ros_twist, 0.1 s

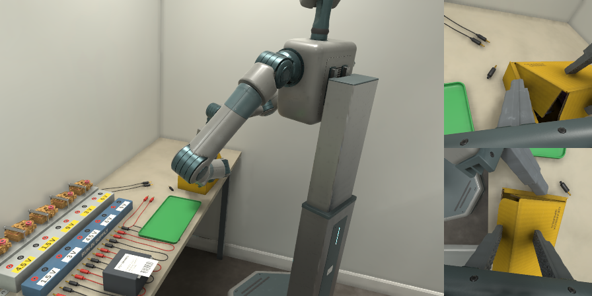R 456 150 132, 11 5 -99, 90 41 12, 57. L 456 245 81, 83 -13 -54, 15 -88 45, 0. Base. Camera -668 1284 860, 62 -69 -38, -72 -69 7

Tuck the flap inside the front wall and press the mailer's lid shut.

right_twist: {linear: {x: 0.003, y: 0.000, z: -0.034}, angular: {x: 0.30, y: -0.59, z: 0.00}}
right_gripper: {position: 0.053}
left_twist: {linear: {x: 0.000, y: 0.000, z: 0.000}, angular: {x: 0.00, y: 0.00, z: 0.00}}
left_gripper: {position: 0.000}
cmd_vel: {linear: {x: 0.000, y: 0.000}, angular: {z: 0.00}}
